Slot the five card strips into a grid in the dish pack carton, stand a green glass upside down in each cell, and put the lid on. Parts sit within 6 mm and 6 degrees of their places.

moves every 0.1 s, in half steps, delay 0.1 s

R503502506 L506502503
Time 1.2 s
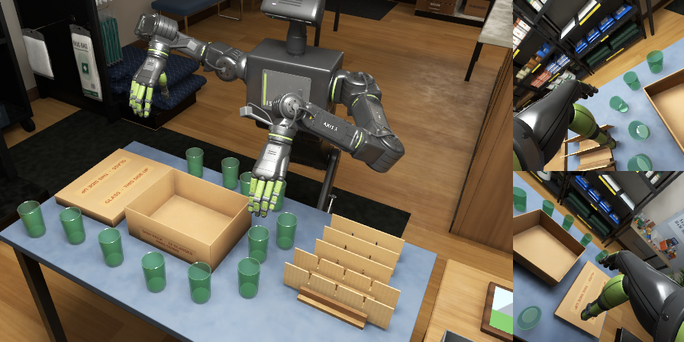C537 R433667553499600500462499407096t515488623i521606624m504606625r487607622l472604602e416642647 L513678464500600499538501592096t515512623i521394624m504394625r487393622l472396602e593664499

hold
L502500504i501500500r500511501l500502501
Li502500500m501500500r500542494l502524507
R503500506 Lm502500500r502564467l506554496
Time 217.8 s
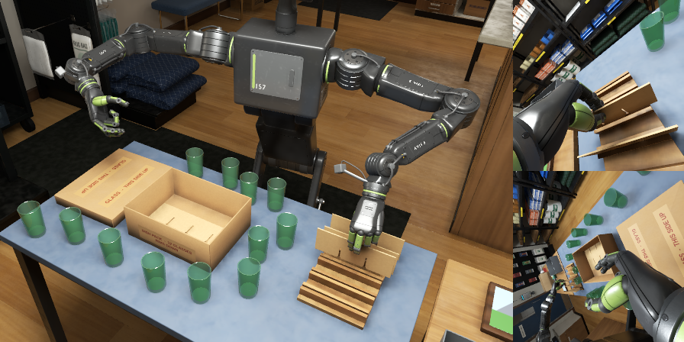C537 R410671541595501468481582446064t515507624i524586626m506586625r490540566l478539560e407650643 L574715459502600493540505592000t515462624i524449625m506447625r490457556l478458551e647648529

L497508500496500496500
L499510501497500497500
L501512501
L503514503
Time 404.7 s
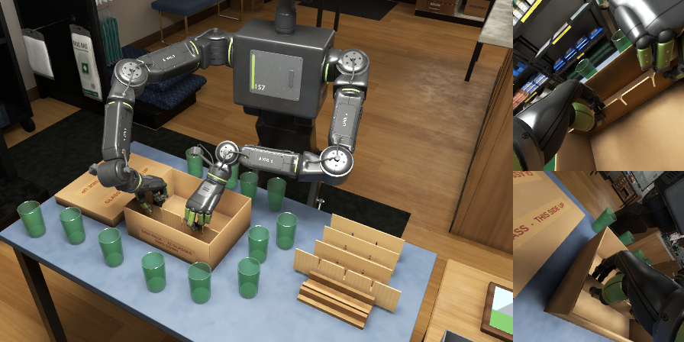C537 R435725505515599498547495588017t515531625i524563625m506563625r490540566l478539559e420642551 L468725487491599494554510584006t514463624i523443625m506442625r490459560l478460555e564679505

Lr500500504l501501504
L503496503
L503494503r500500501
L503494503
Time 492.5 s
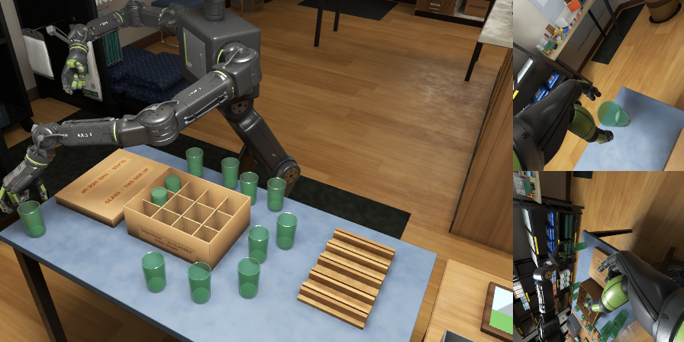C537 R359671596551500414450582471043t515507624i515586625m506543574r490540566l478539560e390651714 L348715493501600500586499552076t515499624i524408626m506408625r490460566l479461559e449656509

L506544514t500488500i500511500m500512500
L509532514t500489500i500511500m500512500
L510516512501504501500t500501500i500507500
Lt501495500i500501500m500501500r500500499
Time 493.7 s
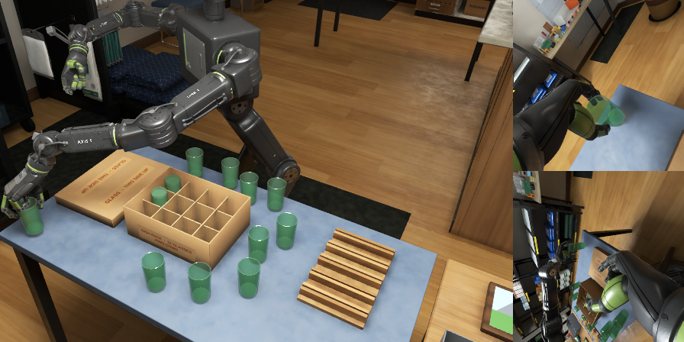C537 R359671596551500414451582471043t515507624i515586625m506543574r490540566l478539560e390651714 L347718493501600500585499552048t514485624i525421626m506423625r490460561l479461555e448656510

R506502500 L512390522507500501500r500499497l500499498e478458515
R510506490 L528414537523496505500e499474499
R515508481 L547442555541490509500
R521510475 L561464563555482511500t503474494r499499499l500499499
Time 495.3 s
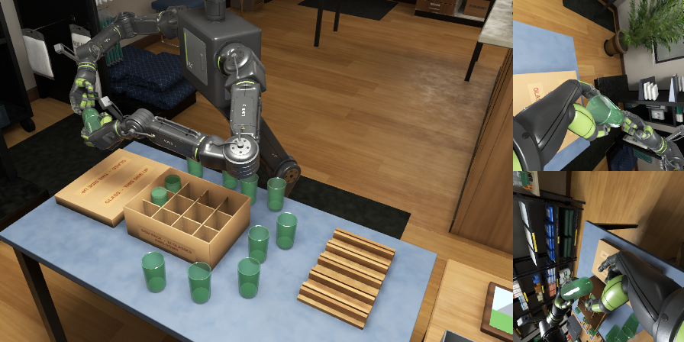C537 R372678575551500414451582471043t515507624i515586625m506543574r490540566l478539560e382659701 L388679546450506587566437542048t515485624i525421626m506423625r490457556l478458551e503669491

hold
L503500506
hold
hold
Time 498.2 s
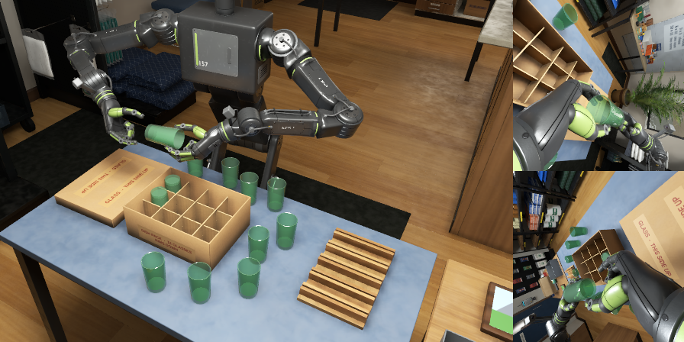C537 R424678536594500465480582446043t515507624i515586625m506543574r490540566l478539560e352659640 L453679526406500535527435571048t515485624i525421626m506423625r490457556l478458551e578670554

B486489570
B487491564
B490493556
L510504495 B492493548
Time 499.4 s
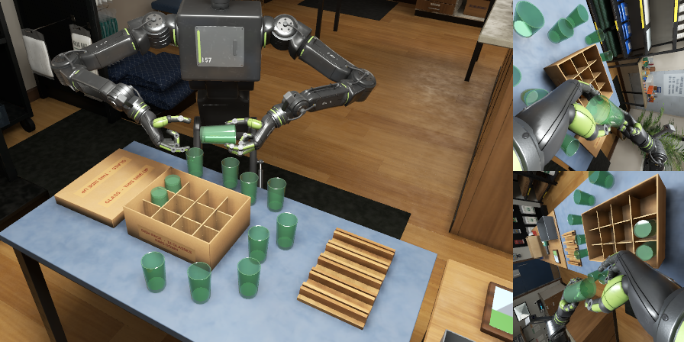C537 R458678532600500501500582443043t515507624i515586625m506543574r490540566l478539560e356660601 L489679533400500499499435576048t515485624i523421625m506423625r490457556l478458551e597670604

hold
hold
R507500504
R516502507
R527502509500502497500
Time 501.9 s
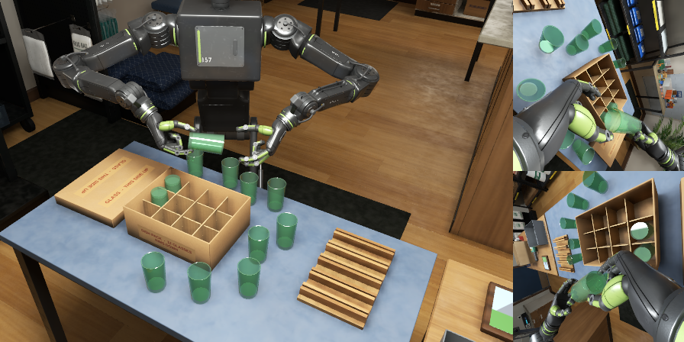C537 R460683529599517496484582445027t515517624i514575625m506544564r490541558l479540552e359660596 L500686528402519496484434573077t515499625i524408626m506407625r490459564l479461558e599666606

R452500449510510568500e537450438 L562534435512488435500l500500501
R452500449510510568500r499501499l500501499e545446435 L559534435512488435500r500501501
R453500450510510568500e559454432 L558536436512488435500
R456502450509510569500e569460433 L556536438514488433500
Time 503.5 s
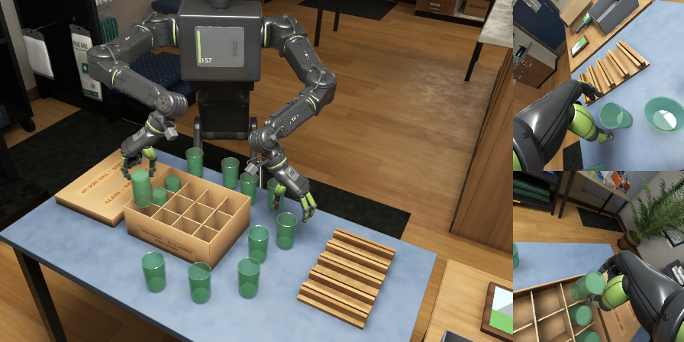C537 R430692500499600498405499469028t515517624i514575625m506545563r490542556l478542551e400638563 L534713490500600501412499547076t515499625i524408626m506408625r490460566l479461559e558654567

R504500504
L503502506
hold
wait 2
R500508506497500500500 L502514504
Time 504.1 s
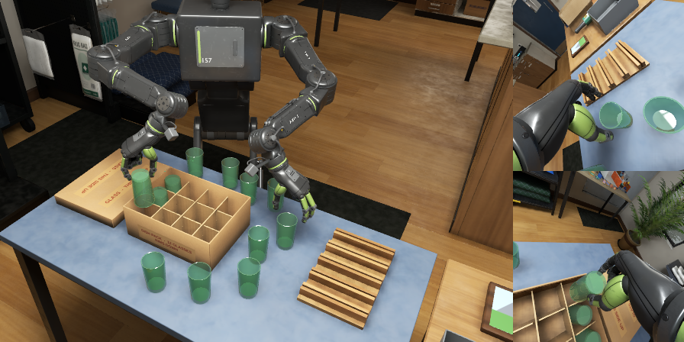C537 R430692500500600498405499469028t515517624i514575625m506545563r490542556l478542551e400638563 L534714490500600501412499547076t515499625i524408626m506408625r490460566l479461559e558654567

R499520507493500499500 L500528503t500496500i500505500m500506500
R496540507493500499500 L497542503t500490500i500511500m500512500
R496556504494500500500 L497546503500500500500i500511500m500512500
R499568504 L499538504t500491500i500511500m500512500
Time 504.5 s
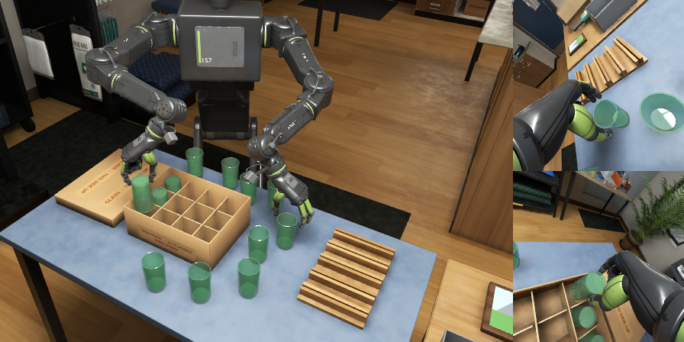C537 R429700500500600494405498469028t515517624i514575625m506545563r490542556l478542551e398642563 L533722490500600502412499547059t515491625i524417626m506418625r490460566l479461559e555658567

R502574504 L502520504t500491500i500511500
R503572506 L503510506t500503500i500505500m500505500
R503564506 Lt501501500i500501500m501500500
R502548504 Lt501490499i499504499m500504499r500500499l500499499
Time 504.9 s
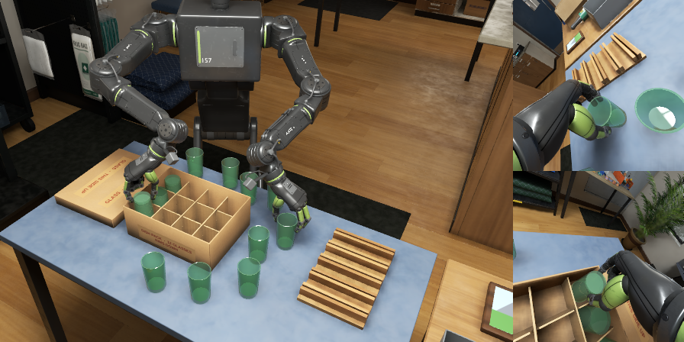C537 R429716500500600494405498470028t515517624i514575625m506545563r490542556l478542551e400650563 L533724489500600501412499547052t515491625i524423626m506425625r490460566l479461559e555660567

R502530504t501520496i503479495r500501500 L502498507t501479497i499509498m500508497r500500497l501500497
R502518504t500507499i501493499 L503486506t502474495i499513497m499511496
R503510503t500499500i500501500r500499500 L503468503t502476496r500500497l501500497
Rt500497500i500503500r500499500 L503436503t502474495i498517497m500514497r500500497l501500497e481466488
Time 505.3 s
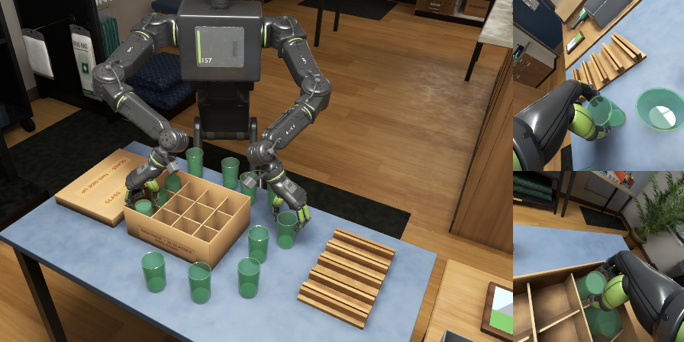C537 R429720500500600493405498470030t514516624i514576625m506545563r490542556l478542551e400652563 L533721490500600501412499547047t515487624i524424625m506427624r490460563l479461556e555658567

R502506504500500500500t501496500i500504500 L502406504m500513497e487446485
R502502504 L503390503r500500497l500500498
R500492506i500503500 L502396504t502473495r500500497l500500498
R500468506t500499500 L503424506
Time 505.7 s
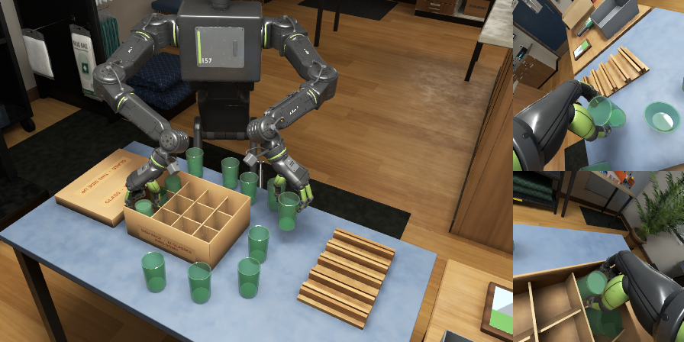C537 R429721500500600493405498469034t515512624i514578625m506545563r490542556l478542551e400652564 L533700489500600501412499547047t515488624i524424625m506428625r491460559l479461553e559647566

R503448506499500499500t500495500i500508500m500499502r500500502l500499501 L500458508500500503500
R509438511500500489500t500494500i500509500m500499506r500500504l500498504 L493482516500500511500r499499498l500499499
R515436522501500476500t500496500i500505500m500498507r500499503l501497504 L485488527498502523500
R524442536502498458500m500499507r500499506l501499505 L470488549495502543500
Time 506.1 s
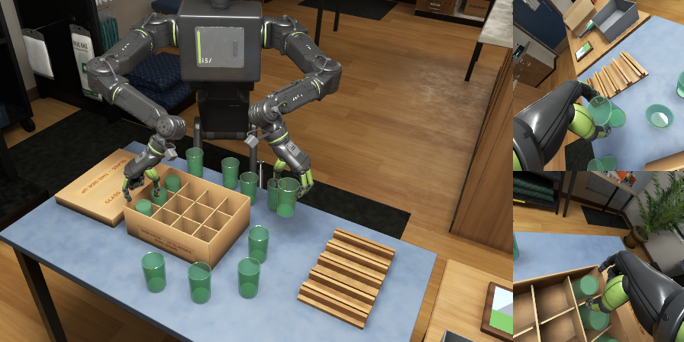C537 R430710501506600493405504469042t515508624i514587625m506543566r490541559l478540553e397647564 L531693491494600501412494548047t515488624i524424625m506428625r490460557l479460552e561644567

R532448550501496441500i501499500m500500506 L455482568495502561500r500498499l500499499e556518528
R537452557501496432500r500500504l500500503 L450478576495504569500e560524535
R540454557501496429500r500500502l501499502 L447478576496504571500
R541456555502496428500r500500502l500500502 L447482576496502571500
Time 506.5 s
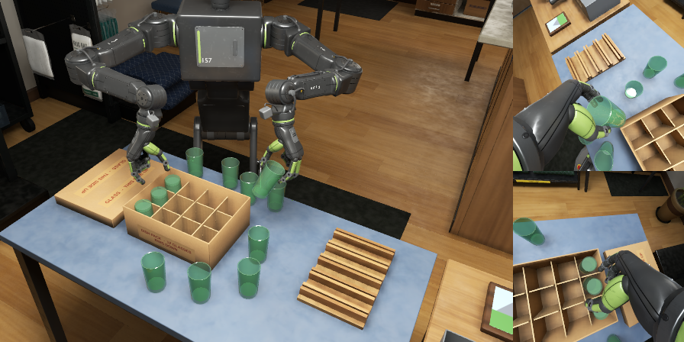C537 R438698512548587494416544467043t515507624i515586625m506543573r490540564l478539558e380645572 L519689505451587498424459550047t515488624i523424625m506428625r490458556l478459551e577648575

R540456554502494428500 L444480574495502572500
R540458554502494428500l500500501 L443484575496504574500
R542458554501496429500 L443484575496504574500
R547462553501496429500 L440486572495504572500e523552552
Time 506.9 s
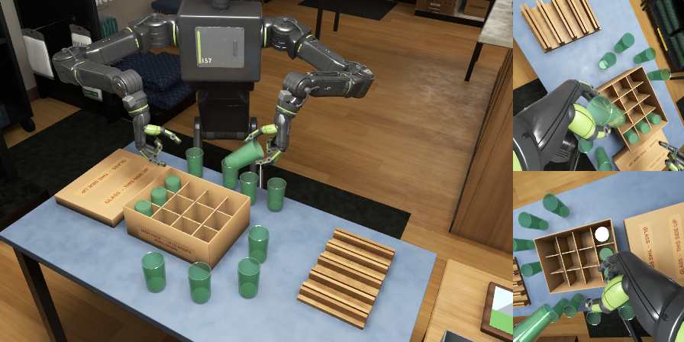C537 R449685525590545498458584465043t515507624i515586625m506543574r490540566l478539559e363652589 L503682523411545498461425554047t514488624i523424625m506428625r490458556l478459551e593662593

R549468547502496431500 L438488565495504569500e510550542
R546482530501498443500 L446494542496502560500
R539498515500498459500 L458502521497500544500
R524504504499498477500 L476504508499500524500
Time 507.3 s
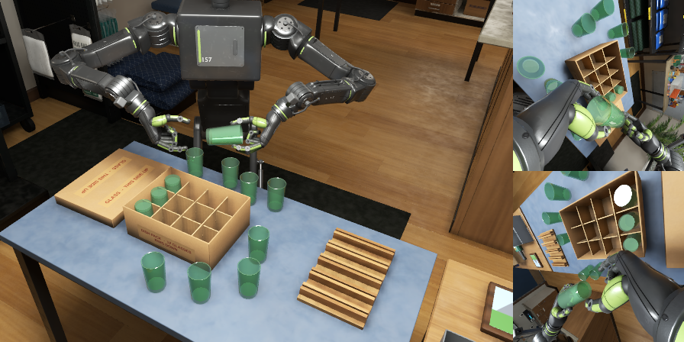C537 R459678532600504501497594466043t515507624i515586625m506543574r490540566l478539559e359659596 L491679533400503499496418557047t514488624i523424625m506427625r490458556l478459551e595671602

R510502501 L494502503
hold
hold
hold
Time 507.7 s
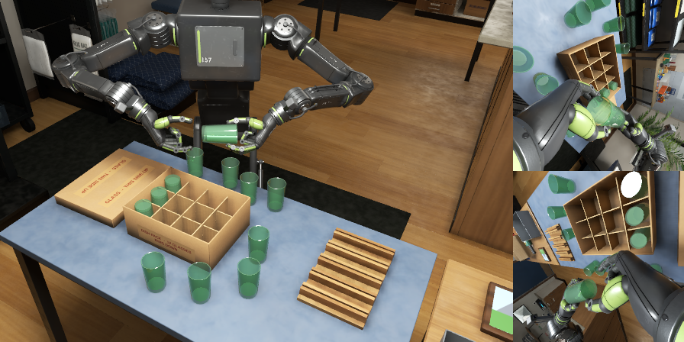C537 R460678532600500501500594465043t515507624i515586625m506543574r490540566l478539559e359660597 L490679533400500499499417556047t514488624i523424625m506427625r490458556l478459551e595672602

hold
L504502501
L506502503499500501500
hold
hold
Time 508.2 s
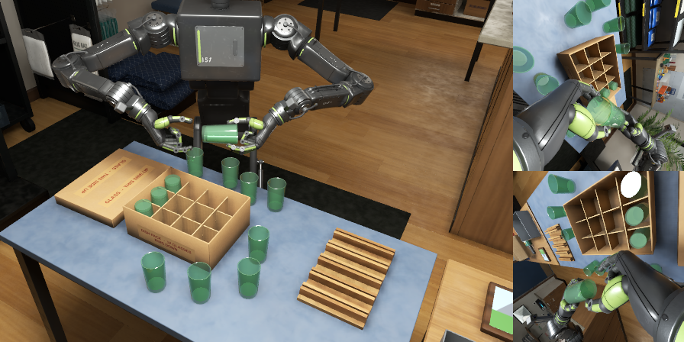C537 R460678532600500501500594465043t515507624i515586625m506543574r490540566l478539559e359660597 L490679533400500499499418557047t514488624i523424625m506427625r490458556l478459551e595672603

hold
R514500508500502500500
R526500511501502499500 L504502501
R540498510500502497500
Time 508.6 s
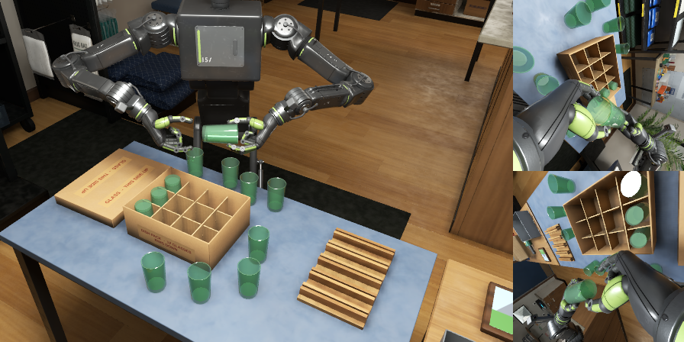C537 R461678533600500501500594466043t515507624i515586625m506543574r490540566l478539559e360660596 L490679533400500499499418557047t514488624i523424625m506427625r490458556l478459551e595672603

R548498510t500506500i500494500
R547500509500502500500t500512500i500488500
R538500506i500488500
R524502504t500510500i500489500 L502504504
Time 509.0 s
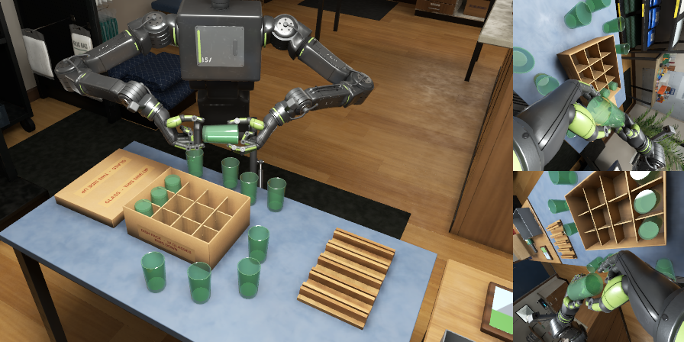C537 R469678534600499500501594466035t515512624i515580625m506543574r490540566l478539559e363661592 L490679533400500499499418557047t514488624i523424625m506427625r490458556l478459551e595672603

R513504504t500498500i500499500 L502506504
R509506505t501507499i501490498m500500499r500500499l501500499 L502506504
R509506505t502517497i503481496m500500497r500500497l501500497 L500506503
R507506504t502525495i503475494 L500508503
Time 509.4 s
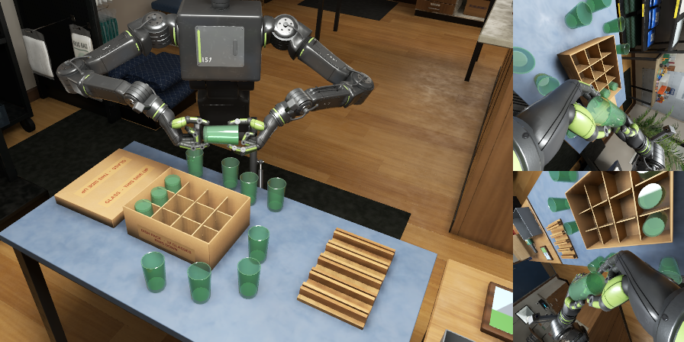C537 R472679534600499499501594466029t515516624i515576625m506543573r490540565l479539559e364662590 L491680533400500499499418557047t514488624i523424625m506428625r490458556l478459551e595672603

R506506506m500500497r500500497l501500497 L500508503t502479497i499512498m500509498r500499500l500499500
R506506506t502526494i503474493m500500497r500500497l501501497 L502508504t500493499i500504499m500503499
R506506506m500500497 L500508506t500501500i500499500m500499500r500501500l500501500
R506506503m500500497r500500497l500500498 L499508504t500503500i500497500m500497500r500501500l500501500
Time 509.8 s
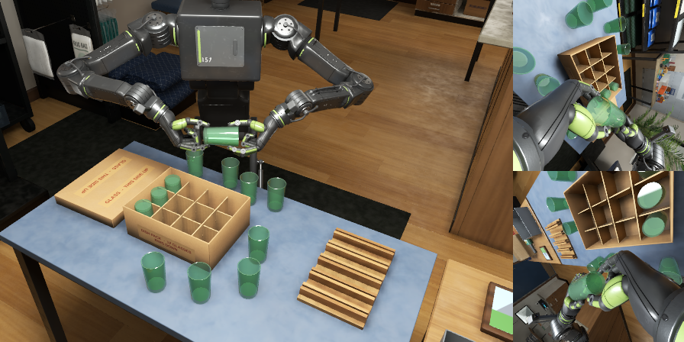C537 R472680534600499499501594466027t515517624i515575625m506543569r490540561l479539555e364663591 L491681533400500499499418557048t514489624i524424625m506427625r490457556l478458551e595673604

R503506503m500500497r500501497l500500498 L502506504t500504500i500495500m500495500
R494504503 L513506504t501514500i500483500m500480500r500500503l500500503
R482504502499500501500m500500497r500501498l500501498 L523506505499502499500t501510500i500485500m500482500r500501504l501501503
R469504492492492509500 L522510512493506490500t501505500i500491500m500488500r500501507l501501506
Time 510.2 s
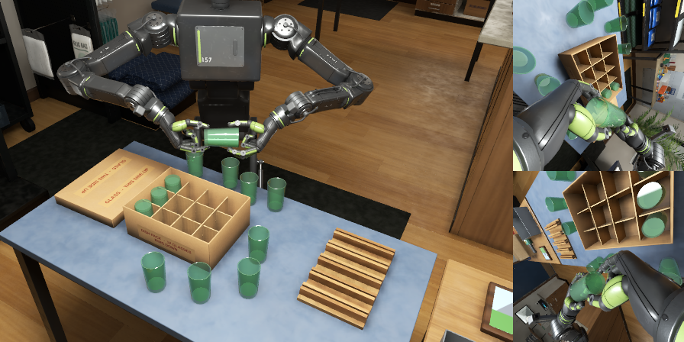C537 R471681534600499499501594466027t515517624i516575625m507543566r490541558l479540553e364663591 L491682533400500499500418557061t514495624i524417626m506419625r490459557l478459552e595673604

R463502478482484519500m500501498r500501498l500501499 L510514521488514481500t500499500l500500504
R469500463472474529500 L488520530481522468500t500498500r500500504l500500503
R477502451466466536500 L467524538472528460500l500500502
R480502445463462539500m500501499r499501499l500501499 L456528544471530456500r500500502
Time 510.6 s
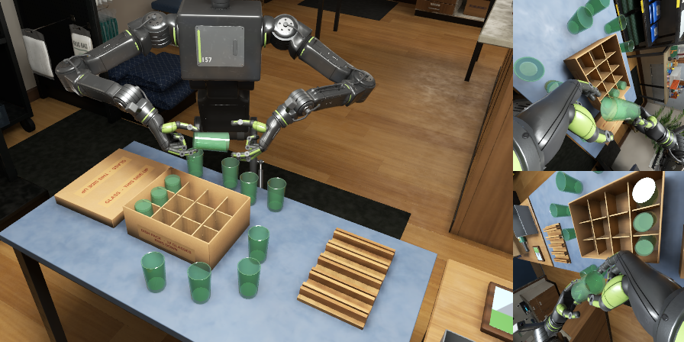C537 R463682527598517513492587451027t514517624i516575625m506544563r490542556l478541551e366660588 L491686539402519510493426567077t515499624i524408626m506407625r490460564l478460557e595671602

R482502447461462541500 L453528544471530456500
R482500450460462542500 L452526545471532456500l501500501
R482500452460462542500 L452526548471532456500
R483502451461462541500 L452528548471530456500e427492423
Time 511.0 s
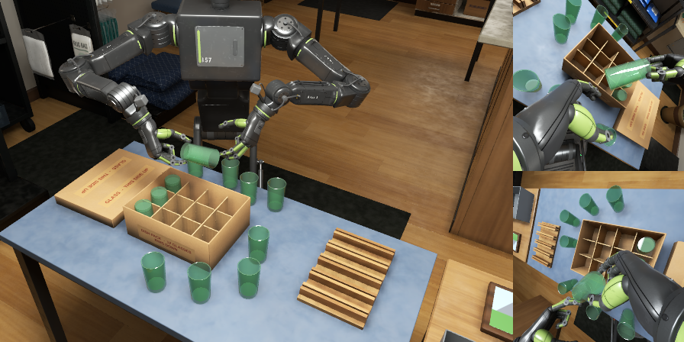C537 R457684515580551530487564425028t514517624i516575625m506545563r490543556l478542551e373654579 L481693549419554524489447584076t515499624i524408626m506407625r490460566l479460559e586671591

R485504452461462541500 L450528547471530456500
R483502454460462542500 L450528547471532456500
R483502454460464539500 L449530548472532454500
R485504455460462539500t504526494 L449530551472530454500
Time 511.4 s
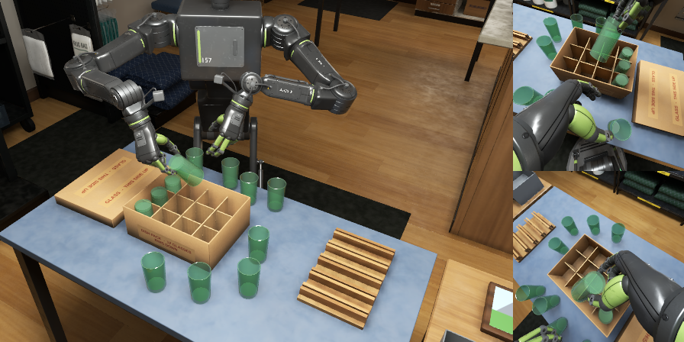C537 R452686504550581529496536407028t514517624i516575625m506545563r490543556l478542551e380649572 L470701558449583524497470595076t515499624i524408626m506407625r490460566l479460559e569669576

R485506458460462542500 L449530551471530456500
R486510462461464541500 L452534548471530456500
R492516471463464539500 L459538544471530456500e375478464
R497522486470470532500 L474536530476524464500
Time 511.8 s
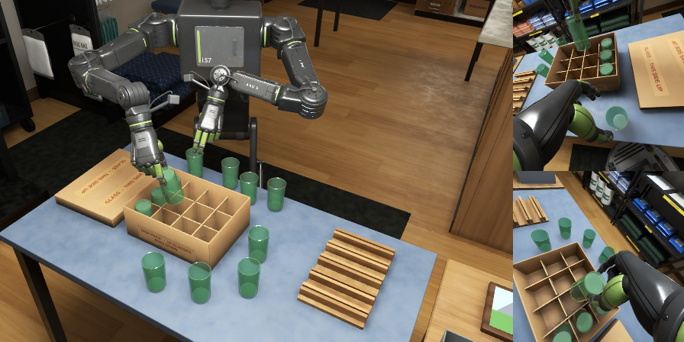C537 R447688493517598512517509402028t515517624i516575625m506545563r490543556l478542551e384647570 L461708568485598510513491599076t515499624i524408626m506407625r490460566l479460559e543665566

R504522498477478522500 L488532516484518476500
R506514506488490510500 L497520509493510487500
R506506506496498504500
L503502503
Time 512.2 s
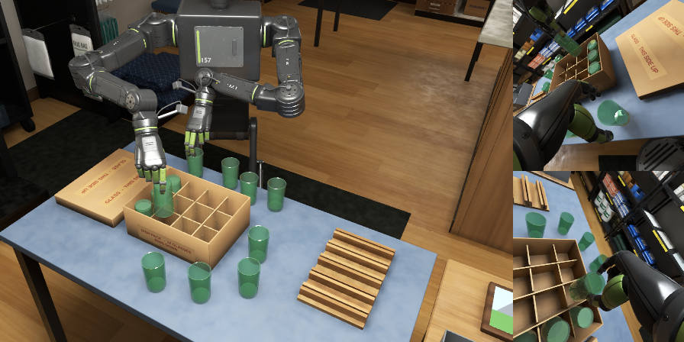C537 R446692491502600500530499404028t516517624i516575625m506545563r490543556l478542551e384647570 L458714570501600501523499597076t515499624i524408626m506407625r490460566l479460559e536664565

hold
hold
hold
R502498504
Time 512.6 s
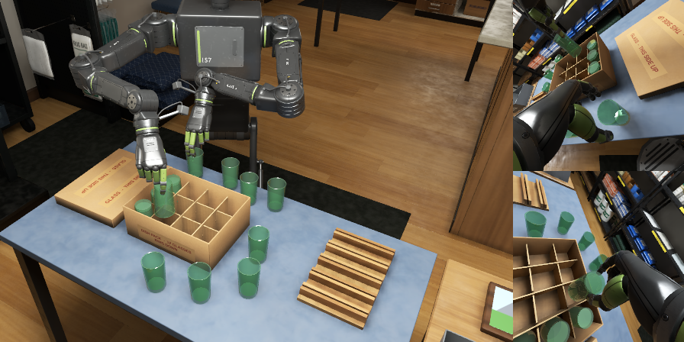C537 R446692491501600499529499404028t516517624i516575625m506545563r490543556l478542551e384647570 L458714570501600501523499597076t515499624i524408626m506407625r490460566l479460559e536664565

R500498506 L502502504
hold
hold
hold
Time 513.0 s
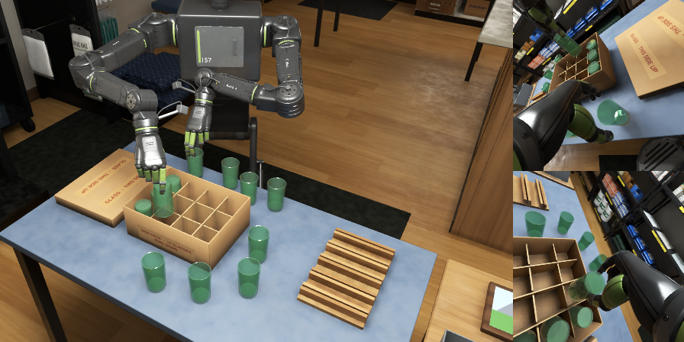C537 R446692491501600499529499404028t516517624i516575625m506545563r490543556l478542551e384647570 L458714570501600501523499597076t515499624i524408626m506407625r490460566l479460559e536665565

R499498501501500499500 L499514499
R493502499501500496500 L497526494t500494500i500505500m500506500
R492526500501500496500 L498540496t500488500i500511500m500512500
R494552503 L501546499t500488500i500511500m500512500
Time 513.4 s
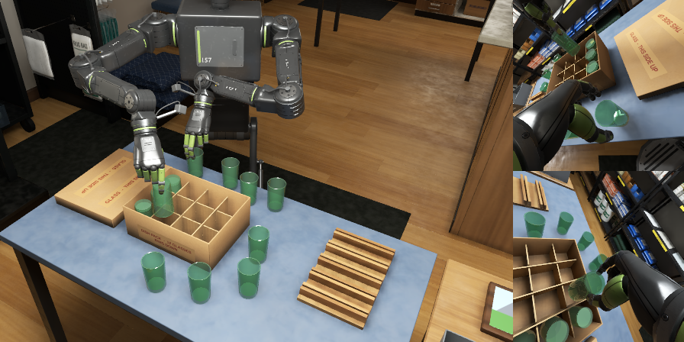C537 R445693491504600500529499404028t516517624i516575625m506545563r490543556l478542551e383649571 L457717569501600501523499597070t515496624i524411626m506410625r490460566l479460559e536667566

R500568503 L503538503t500489500i500511500m500512500
R503574503 L503524503t500501500i500508500e492502500
R503574506 L503512503t501495500i500501500m500501500
R502568507500500500500 L503506503t501484498i499504499m500503498r500500497l500500498
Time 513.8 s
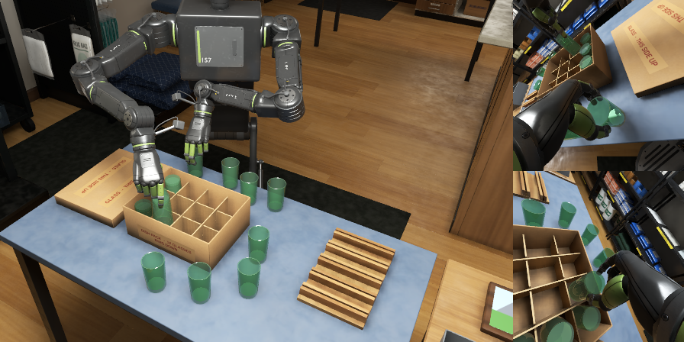C537 R444708490504600501529499404028t516517624i516575625m506545563r490543556l478542551e384656572 L457724569501600501523499597052t515489625i524422626m506423625r490460566l479460559e536669567

R503552506 Lt502473495i499507498m500507497
R502536504t501520496i501480496 L503500503i499510499l500500497
R503522506t500507499i500493499 L503492503t502474495i499516498m500514497r500500497
R503514506t500499500i500501500 L503478503t502476495l501499498
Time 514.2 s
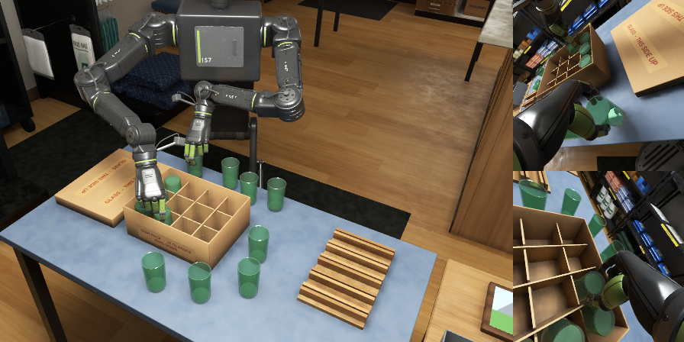C537 R444719491504600501529500404028t516517624i515575625m506545563r490543556l478542551e385660572 L457724569501600501523499597048t515484624i524420625m506421625r490460563l479460557e536669567

Rt500497500i501503500 L503444503r500500497l501499498
Rt500497500i501504500 L501412501t502474494r500500497l500499498
L501394501e484444482
R503498503 L501394501r500499497l500500498e480424481
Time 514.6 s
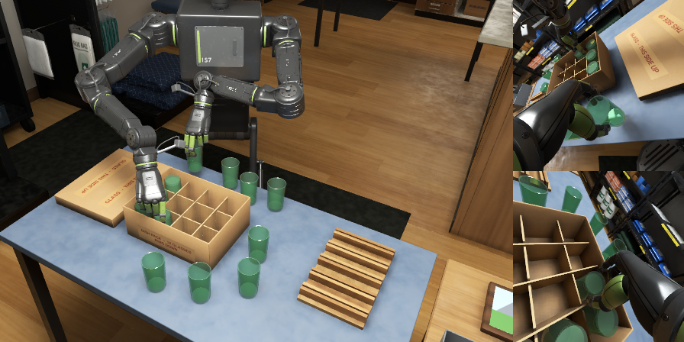C537 R444720491504600501529499404033t515514624i516578625m506545563r490543556l478542551e385660572 L457710569501600501523499597048t515485624i525421626m506422625r491460559l479459554e535661564

R503480503 L502420504e481424485
R503458506t501494500i500507500m500499502r500499502l500499501 L502452504l500499498e491436489
R503444511503504494500t500494500i499509500m500499506r500499504l500499503 L508476497503496508500r499499499e513464495
R506440520509508484500i499506500l501498506 L521488487506492517500e538502503
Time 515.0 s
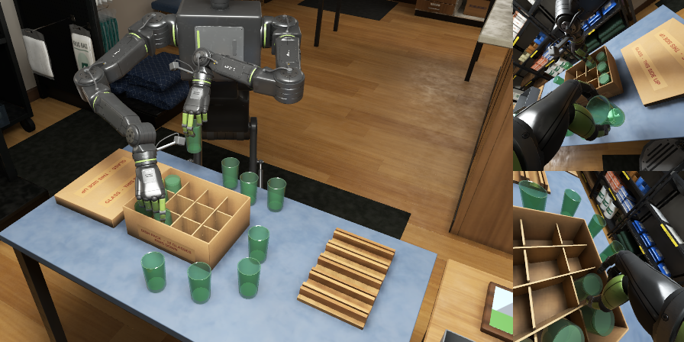C537 R444714491505600501529499404038t516510624i516583625m506544564r490542557l478541551e383657572 L457694569500600501523499597048t515485624i525421626m506422625r491459557l478459552e536648562

R508444535518516470500i499502500m500500506r500499506l500499504 L542488471515484531500e591526512
R511452552526524455500m500500506l500500502 L558484456522476546500r500499499l500500499e627538529
R512460561530528448500r500500503l500500502 L567482450526472554500e639548549
R512460561531528447500m500500503r500500502 L567482450527470556500e626546562
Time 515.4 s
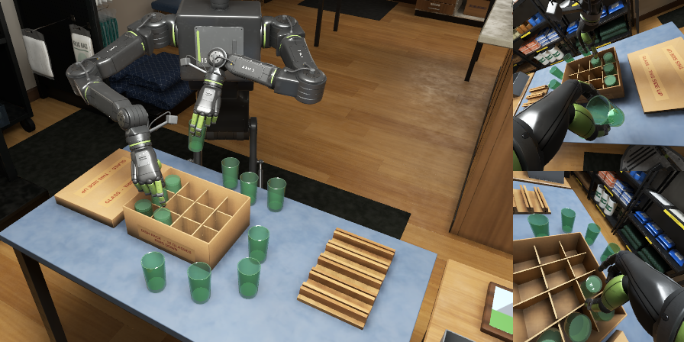C537 R446703498527596511518506402043t515507624i515587625m506544571r490541563l478540556e378655576 L464691563478597511512492599048t515485624i525421626m506422625r490458556l478458551e554653565

R510462562531528447500r500500502 L565484449528470557500e612540571
R510462562531530447500m500500501l501500502 L565486449527470556500e591534573
R512462563532530445500r500500502e459510546 L565486449526470557500e574530573
R514462563531528447500 L562486452526470557500t504474494i498515497e558524566
